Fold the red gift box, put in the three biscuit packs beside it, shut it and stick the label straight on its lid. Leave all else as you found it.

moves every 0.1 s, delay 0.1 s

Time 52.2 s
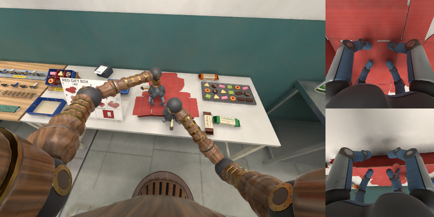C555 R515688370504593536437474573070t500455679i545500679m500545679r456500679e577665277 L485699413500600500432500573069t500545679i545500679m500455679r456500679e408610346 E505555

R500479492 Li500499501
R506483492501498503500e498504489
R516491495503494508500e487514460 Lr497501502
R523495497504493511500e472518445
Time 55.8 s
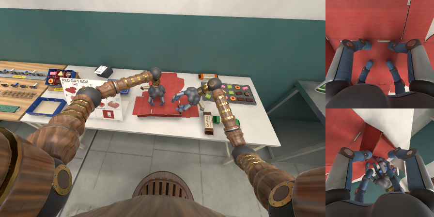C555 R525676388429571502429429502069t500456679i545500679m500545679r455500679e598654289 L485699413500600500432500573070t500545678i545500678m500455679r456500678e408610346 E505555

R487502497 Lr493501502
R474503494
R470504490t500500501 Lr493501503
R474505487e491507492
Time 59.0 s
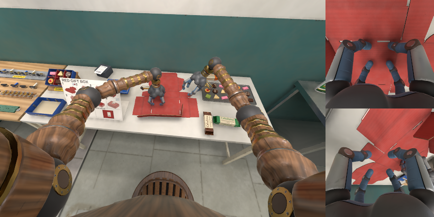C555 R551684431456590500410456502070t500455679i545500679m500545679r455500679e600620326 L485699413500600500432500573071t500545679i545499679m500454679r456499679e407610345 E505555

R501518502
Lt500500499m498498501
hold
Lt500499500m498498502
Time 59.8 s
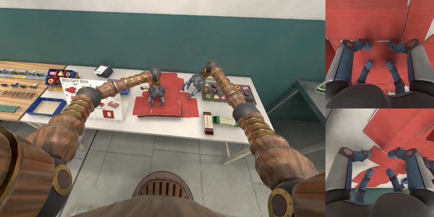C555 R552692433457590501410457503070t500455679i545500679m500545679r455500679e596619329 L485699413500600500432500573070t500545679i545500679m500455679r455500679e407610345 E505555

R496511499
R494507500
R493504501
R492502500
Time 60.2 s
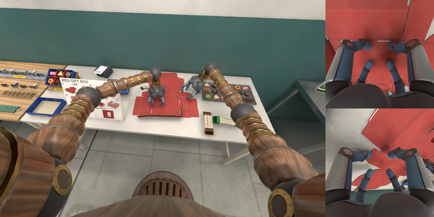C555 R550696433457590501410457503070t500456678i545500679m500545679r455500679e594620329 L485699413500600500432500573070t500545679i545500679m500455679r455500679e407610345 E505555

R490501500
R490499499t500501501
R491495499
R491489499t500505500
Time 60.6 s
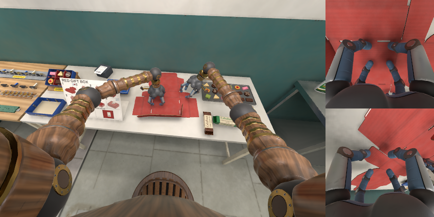C555 R548695433459591501409459503075t500450680i545500679m500545679r455500679e592620329 L484699413500600500432500573070t500545679i545500679m500455679r455500679e407610345 E505555

R491483500t500509498
R489476500t500512497
R485472500t500514497 Lr490502503
R478471500t500515496e499492506
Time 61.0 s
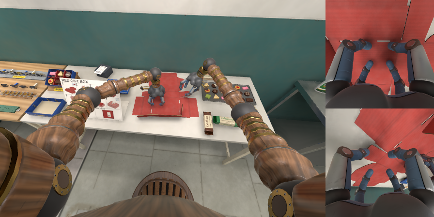C555 R546686433459591501409459503078t500447681i545500679m500545679r455500679e594619329 L484699413500600500431500573070t500545679i545500679m500456679r455500679e407610345 E505555

R474474500t500516496e497492506
R490489499t500515496e499496502
R513507498t500510497
R527522498
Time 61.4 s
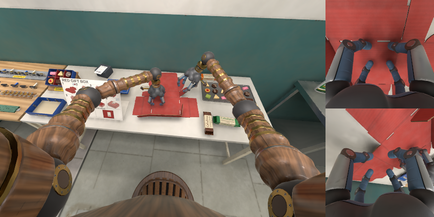C555 R542678433459591501409459503062t500463677i545500679m500545679r455500679e595616331 L485699413500600500432500573070t500545679i545500679m500455679r455500679e408611345 E505555

R530531498t500498501
R522532499t500492502
R511529499t500491503
R501521499
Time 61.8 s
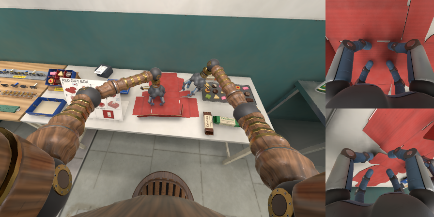C555 R552690432457590501410457503065t500460678i545500679m500545679r455500679e596619329 L485699413500600500432500573070t500545679i545500679m500455679r455500679e407610345 E505555

R495513500
R492506500t500499500
R491501500
R490491500
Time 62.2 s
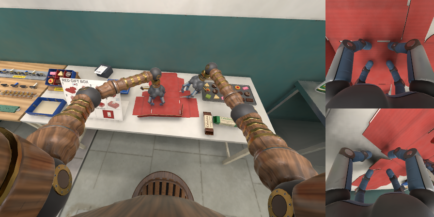C555 R551695432457590501410457503070t500456679i545500679m500545679r455500679e594620329 L485699413500600500432500573070t500545679i545500679m500455679r455500679e407610345 E505555

R490483500
R494486500
hold
Li502501502
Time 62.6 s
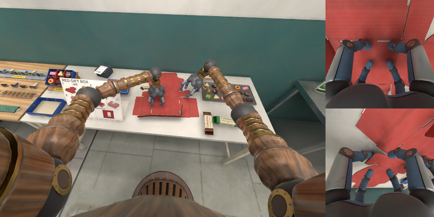C555 R548690432458591501409458503070t500455679i545500679m500545679r455500679e594620329 L485699413500600500432500573070t500545679i545500679m500455679r455500679e407610345 E505555

hold
R499499500
R494493500 Lm498497501r490502502
R488485500
R483482501e498493505
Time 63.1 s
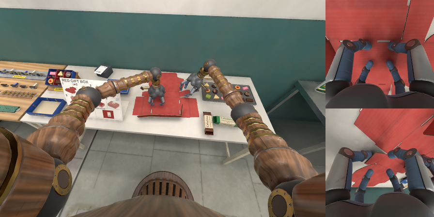C555 R546688432457590501410457503070t500455679i545500679m500545679r455500679e594620329 L485699413500600500432500573070t500545679i545500679m500455679r455500679e407610345 E505555

R480484501e495493506 Lt500501500
R474487500e491495507 Lm499497502
R468491500e486496508
R463495501500500501500t500501500e482497508 Lr493501503
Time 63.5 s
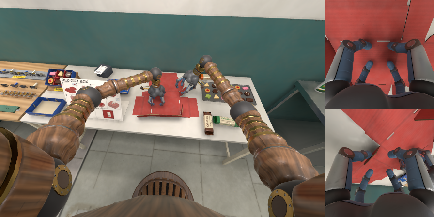C555 R536681433458591501409458503070t500455679i545500679m500545679r455500679e592618330 L485699413500600500432500573070t500545679i545500679m500455679r453501678e408610345 E505555

R460498502500500502500
R463503501500500505500
R469507501501500508500 Lr494501503
R478512500501500511500
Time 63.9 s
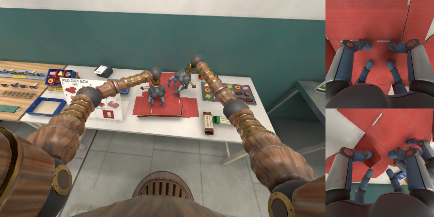C555 R520681433453588501412453503070t500455679i545500679m500545679r455500679e585618333 L485699413500600500432500573070t500545679i545500679m500455679r453500679e408610345 E505555

R484515500501500513500 Lr495501503
R490516500501500513500
R494516500501500512500 Lt500500501m499496501r495500503
R497514500500501509500 Lr495500503
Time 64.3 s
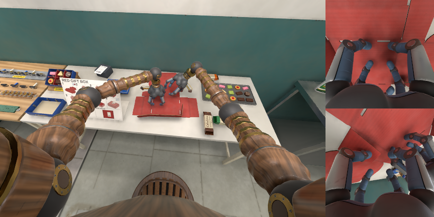C555 R513687433438578502422438502070t500455679i545500679m500545679r455500679e581622331 L485699413500600500432500573070t500545679i545500679m500455679r454500679e408610345 E505555

R498512500500501505500 Lr496500503
hold
R500501499
R502492499500500498500 Lt500501499
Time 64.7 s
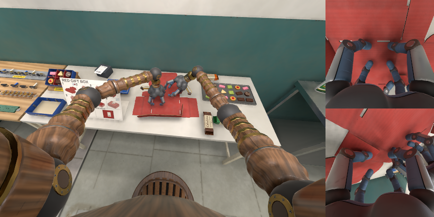C555 R512691434433574502426433502067t500458678i545500679m500545679r455500679e579624331 L485699413500600500431500573070t500544679i545500679m500455679r454500679e407610345 E505555

R507483499500500496500t500497501 Lm498497501r497501502
R513478499500500493500
R517478499499500490500e513487505
R522482499499499489500
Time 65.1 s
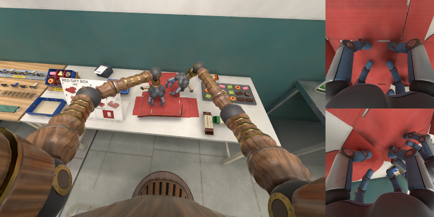C555 R516684433439579502421439503070t500455679i545500679m500545679r455500679e582623330 L485699413500600500432500573071t500545678i545500679m500455679r454500679e407610345 E505555

R527488499499499489500 Li501502501r497501502
R528497498499500489500
R528504499500500489500 Lr498501502
R518504499500500493500
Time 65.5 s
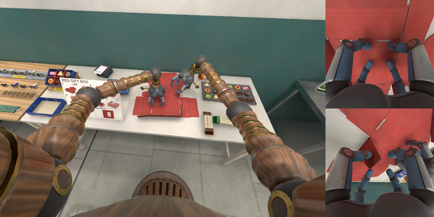C555 R528680433454589502412453503070t500455679i545500679m500545679r455500679e588619331 L485699413501600500432500573071t500545678i546500679m500455679r454500679e407610345 E505555

R506502500499500497500 Lr498500502
R500501500 Lt500499501m498498501
Li500501502
hold
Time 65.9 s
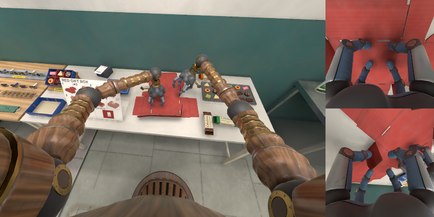C555 R532681433458591501410458503070t500455679i545500679m500545679r455500679e589618331 L485699413501600500432500573071t500545679i546500678m500455679r455500679e407610345 E505555

hold
Rt500510500i510500501m500494501r506500501
Ri515500503 Li499502502
Ri515500502m500494501r514500495
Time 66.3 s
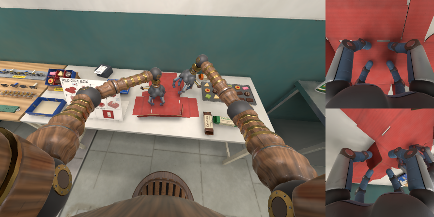C555 R531681433458591501410458503063t500460679i549500680m500543680r457500679e589618331 L485699413500600500432500573070t500545679i546500679m500454679r455500679e407610345 E505555

Ri515500502m500494501r514500495 Lr499500502
Ri515500501m500494501r514500495 Lm498499501
Ri515500501m500494501r513500494
Ri513500500m500494501r513500494 Lt500500499r499500501
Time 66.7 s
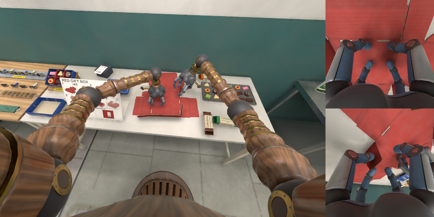C555 R531681433458591501410458503051t500465679i568500682m500536681r473500675e589618332 L485699413500600500432500573070t500545679i545500679m500455679r454500679e408610345 E505555

Ri511500499m500494501r513500493
Ri510500498m500494500r512500492 Li499501501m498499501
Ri509500498m500493500r512500492 Lr500499501
Ri509500498m500492499r511500492 Lt500500501
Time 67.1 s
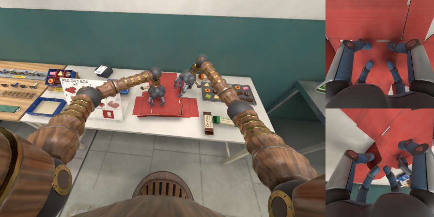C555 R531681433458591501410458503044t500465679i581500681m500529682r488500666e589618332 L485699413500600500432500573070t500544678i545500679m500455679r454500679e408610345 E505555

Ri507500498m500491498r511500491
R500498498m500490497r510500491 Lr501499502
R504491492m500492497r510500490 Lr501499501
R508485483500500499500r509500490
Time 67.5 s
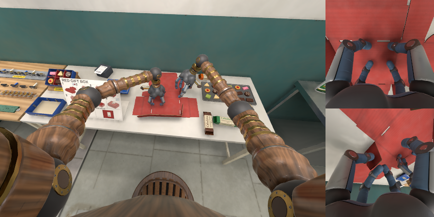C555 R532680432458591501409458503034t500465679i589500679m500519680r501500655e590618331 L485699413500600500431500573070t500544679i545500679m500455679r454500679e408610345 E505555

R510487469500500497500r509500490e524514480 Lt500501500m499500500r501499501
R513492456500499496500r508500490
R525497453499499497500r508500489 Lr502499501
R538499458499500498500r507500489 Li498501501
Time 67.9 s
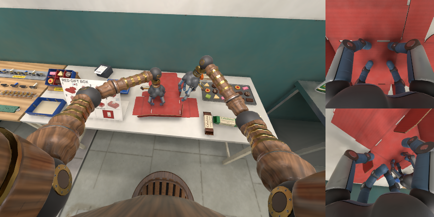C555 R538675417462592502408462502031t500465679i590500679m500515679r512500643e600626322 L485699413500600500431500573070t500545679i545500679m500455679r454500679e407610345 E505555

R545504461498500498500r507500489
R546510462498499498500r506500489e524516465
R543520466r506500489e519516465
R537530470499499499500r505500488e512517467
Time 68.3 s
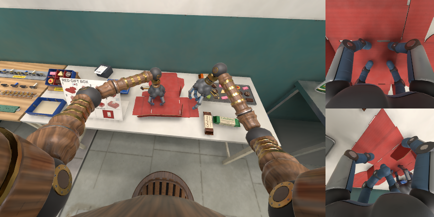C555 R557678401464593502407464503031t500465679i590500679m500515679r520500630e612636305 L485699413500600500431500573070t500545679i545500679m500455679r454500679e407610345 E505555

R522534481r505500488 Lm499500500
R506531493r504500489 Li498501500r503498500
R498519499
R498506500499500499500r501500496 Li497501500
